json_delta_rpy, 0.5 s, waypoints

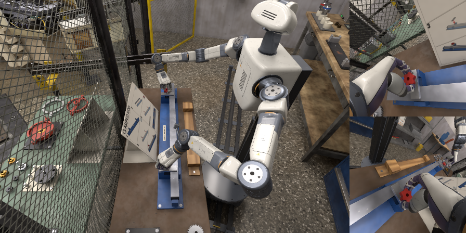R 510 -298 113, 0 0 -100, -50 86 0, 32, tips 13 23 124, 24 70 125, 6 71 125, -10 43 56, -22 42 51. L 510 301 112, 0 0 -100, -94 -34 0, 32, tips 15 -22 124, 23 -69 125, 7 -69 124, -10 -43 56, -22 -42 51. Base. Camera 485 804 985, -2 -69 -72, -100 2 1

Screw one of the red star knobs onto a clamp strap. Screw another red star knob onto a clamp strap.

{"right": {"position": {"x": -1.3, "y": -1.5, "z": -4.2}, "rotation": {"roll": -0.2, "pitch": 0.1, "yaw": 0.0}, "grip": 0.18, "thumb": {"thumb_x": 4.8, "thumb_y": 23.8, "thumb_z": -7.0}, "index": {"index_x": -2.2, "index_y": -12.7, "index_z": -3.3}, "middle": {"middle_x": -0.9, "middle_y": -13.1, "middle_z": -4.1}, "ring": {"ring_x": -0.3, "ring_y": -0.7, "ring_z": 0.6}, "little": {"little_x": 0.3, "little_y": -0.1, "little_z": -0.3}}, "left": {"position": {"x": -0.5, "y": -1.2, "z": 0.1}, "rotation": {"roll": 0.1, "pitch": 0.0, "yaw": 0.0}, "grip": 0.18, "thumb": {"thumb_x": 2.1, "thumb_y": -25.3, "thumb_z": -7.1}, "index": {"index_x": -1.9, "index_y": 15.8, "index_z": -4.8}, "middle": {"middle_x": -0.8, "middle_y": 13.8, "middle_z": -5.7}, "ring": {"ring_x": -0.1, "ring_y": -0.2, "ring_z": -0.3}, "little": {"little_x": 0.4, "little_y": 0.0, "little_z": 0.0}}, "base": {"forward": -0.1, "left": -0.1, "turn_left": 0.0}}
